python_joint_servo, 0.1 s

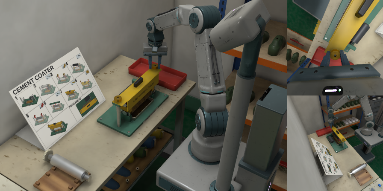R joints 45 25 21 100 -10 57 -149, 496 -242 179, 0 0 -100, 79 62 0, 31. Torso joints 484. Base. Camera -352 1030 1208, 46 -64 -62, -81 -59 1
arm.servo_j([0.788, 0.435, 0.362, 1.750, -0.180, 0.989, -2.594])
arm.gripper.move(0.031)
torso.move(0.484)
base.move(0.000, 0.000, 0.000)

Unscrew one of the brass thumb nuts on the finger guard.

arm.servo_j([0.787, 0.437, 0.362, 1.749, -0.181, 0.989, -2.594])
arm.gripper.move(0.024)
